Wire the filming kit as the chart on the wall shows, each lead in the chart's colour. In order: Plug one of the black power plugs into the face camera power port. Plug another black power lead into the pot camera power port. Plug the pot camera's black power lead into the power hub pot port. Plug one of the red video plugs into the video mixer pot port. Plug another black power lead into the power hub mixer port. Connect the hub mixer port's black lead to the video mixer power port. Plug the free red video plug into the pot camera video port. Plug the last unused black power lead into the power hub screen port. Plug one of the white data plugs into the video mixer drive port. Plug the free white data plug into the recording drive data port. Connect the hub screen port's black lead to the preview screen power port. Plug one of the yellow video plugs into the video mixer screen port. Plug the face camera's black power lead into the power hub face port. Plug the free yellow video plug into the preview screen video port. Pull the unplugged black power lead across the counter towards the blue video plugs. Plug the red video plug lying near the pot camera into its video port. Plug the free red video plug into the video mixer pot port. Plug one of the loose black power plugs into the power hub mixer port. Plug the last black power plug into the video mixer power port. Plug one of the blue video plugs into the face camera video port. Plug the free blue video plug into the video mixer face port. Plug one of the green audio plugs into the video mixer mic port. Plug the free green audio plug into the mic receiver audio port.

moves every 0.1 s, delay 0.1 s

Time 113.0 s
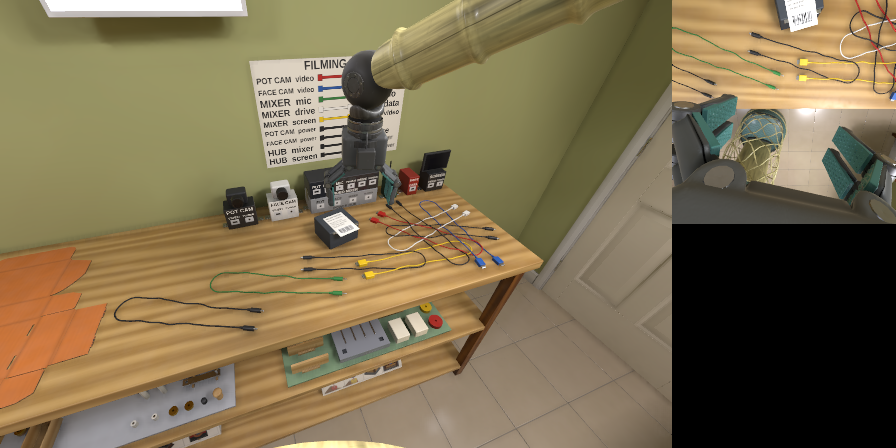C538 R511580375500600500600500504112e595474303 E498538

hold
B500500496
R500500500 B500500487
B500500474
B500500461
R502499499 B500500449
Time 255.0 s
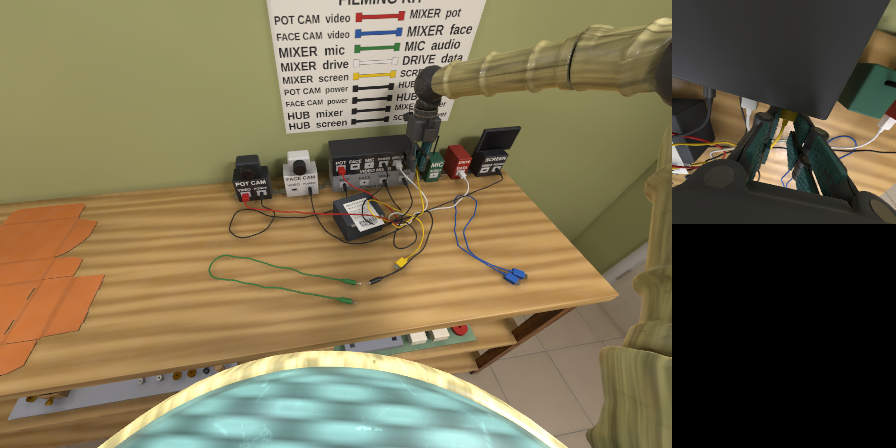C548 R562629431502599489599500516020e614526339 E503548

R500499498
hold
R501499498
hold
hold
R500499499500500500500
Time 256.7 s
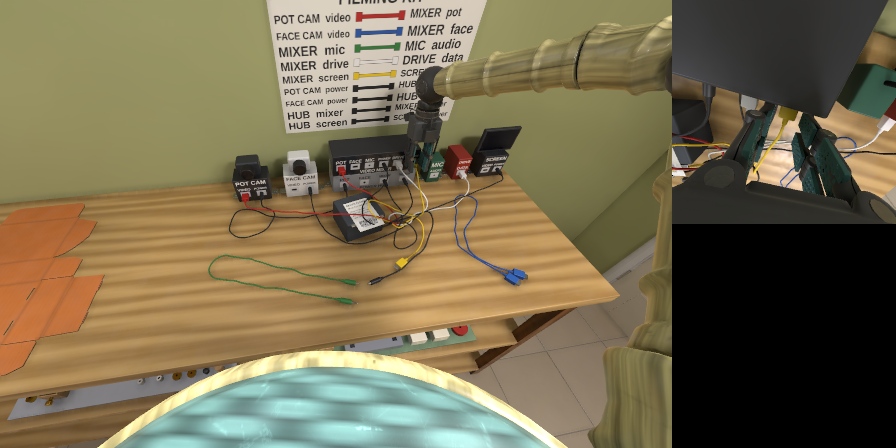C548 R562629431501600491599500517042e615525338 E503548

R499498499
R500489492499499500500
R498481482500495500500
R491480468502484500500e516482481
R484485456502474500500e520484478
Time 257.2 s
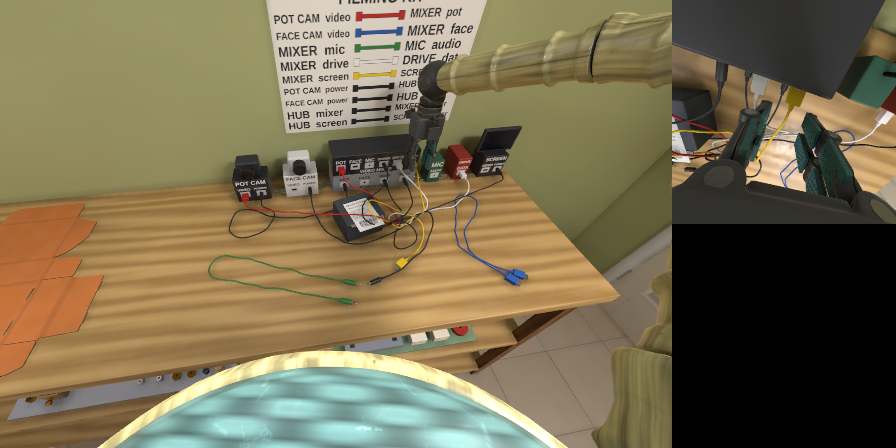C548 R560623423502600492596500528042e619520333 E503548

R480490450502468501500e521486477
R478494447502466502500e522489477
R477496446502465502500e522494479
R477497446502464503500e521498481
R477499446501464503500e520500483
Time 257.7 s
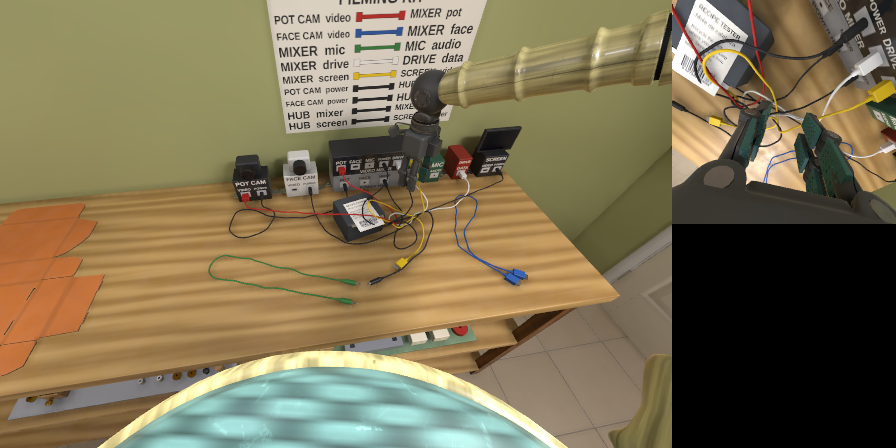C548 R549619395502600500561499579042e631515321 E503548

R477501446500464503500e519503485
R477505446500464504500e516506488
R477509447500465504500e514509492
R478514449499466504500e511512498
R480519451498468503500e507513502
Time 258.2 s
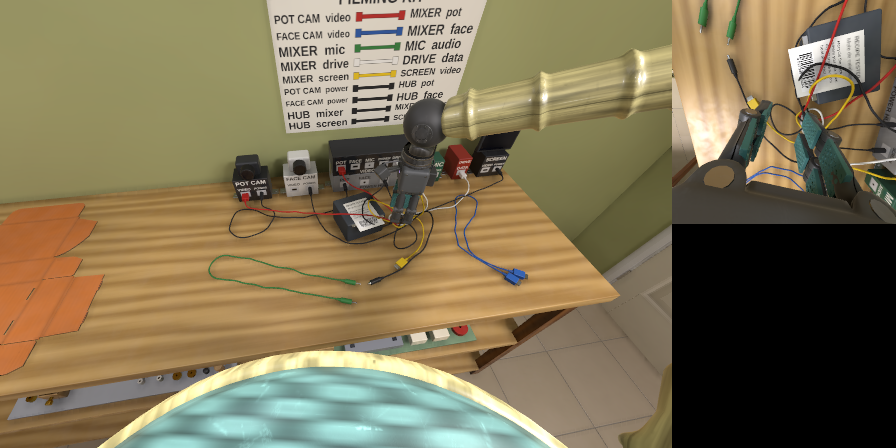C548 R537623366496600501499499600042e638518315 E503548

R482521456498471503500e504514505
R484521463498476503500e500513508
R488518472499481503500e500511507
R491514480499487502500e498510507
R495507489499493501500
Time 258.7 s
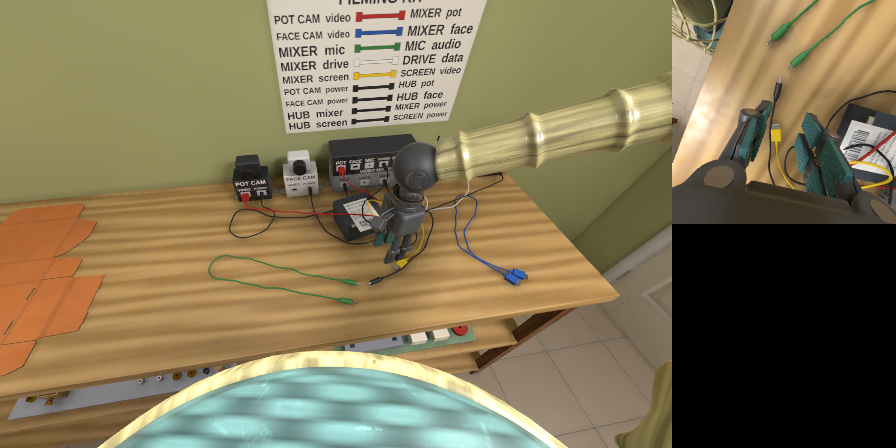C548 R530632348492600497459500591042e639523319 E503548

R498502497
hold
hold
R500510498500501500491
R501520496
R502528496e498512509
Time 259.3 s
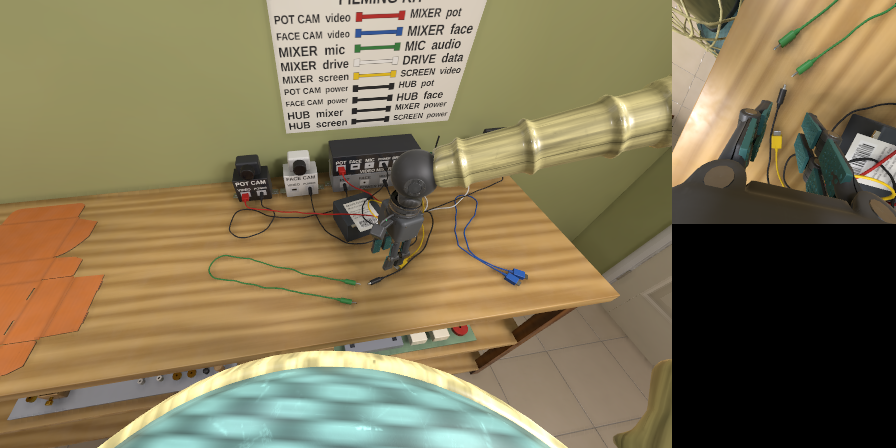C548 R529636346492600496457500591034e638525321 E503548

R502532496e498516511
R502531496500501500500e497517511
R501527497e496514510
R500520498e496510508
R500513499e498507505
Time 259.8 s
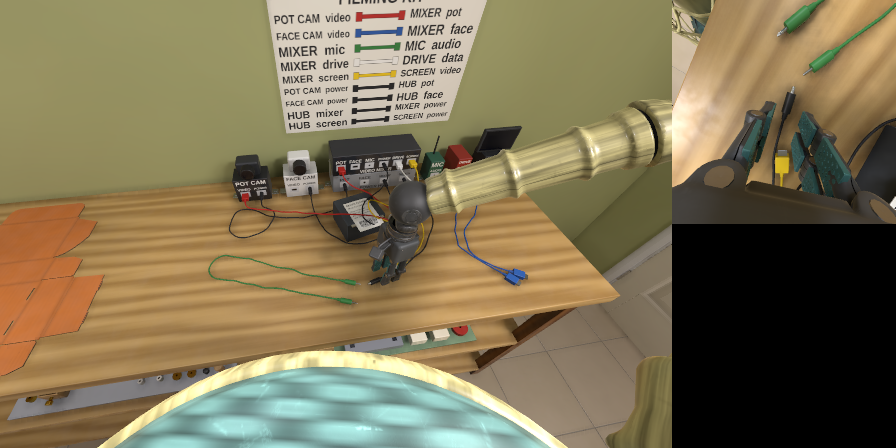C548 R530652344492600496458500591033e636533326 E503548

R500506500
hold
hold
R500503500500500500490
R500503500500500500490
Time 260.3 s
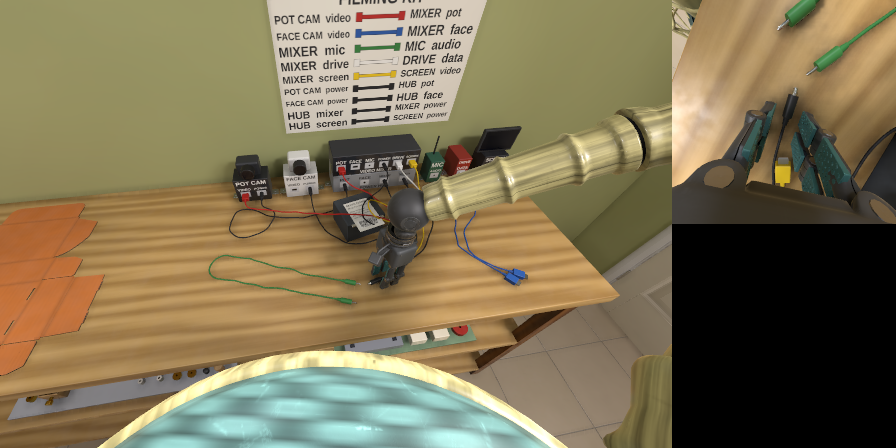C548 R531653344492600497458500591033e636533327 E503548

R500502500499500500490
R499502501499500501476
hold
R500502499
R500502499500500500500
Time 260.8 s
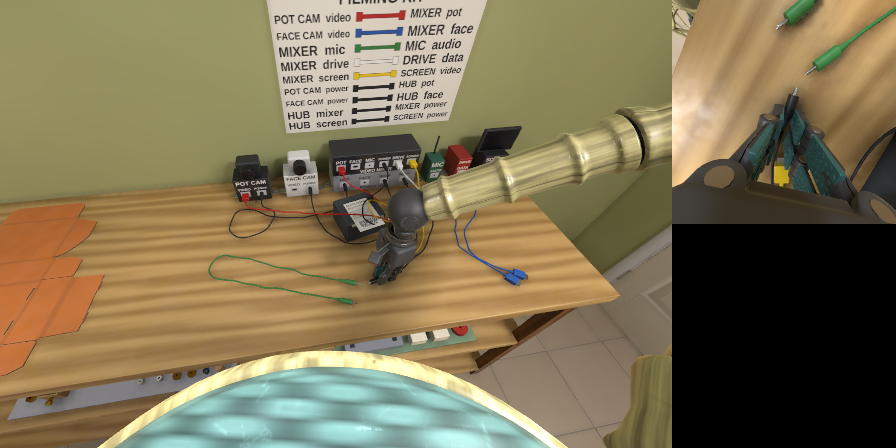C548 R530654345492600496458500591012e636533327 E503548

hold
hold
hold
R502488501500501500500
R504473505500505500500e508487486
